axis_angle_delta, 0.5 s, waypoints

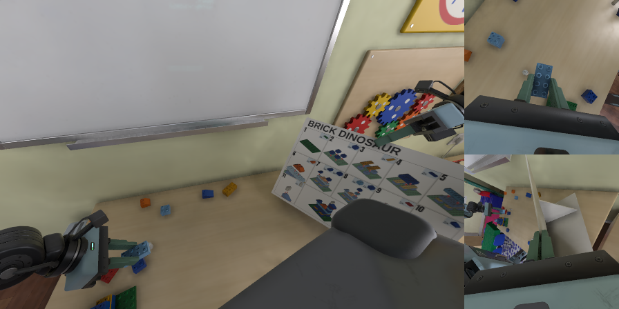R 288 -553 320, 43 59 -68, 32 -81 -49, 3. L 429 127 101, 3 -52 -85, -100 -6 0, 30. Base. Camera 178 -40 565, 67 -36 -65, -47 -88 0

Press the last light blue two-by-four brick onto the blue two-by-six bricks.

right position: 0.0 0.0 0.0; rotation: 0.92 0.38 -0.05 0.3; gripper: 0.0
left position: -7.0 7.6 1.3; rotation: -0.03 0.11 -0.99 4.7; gripper: 0.0
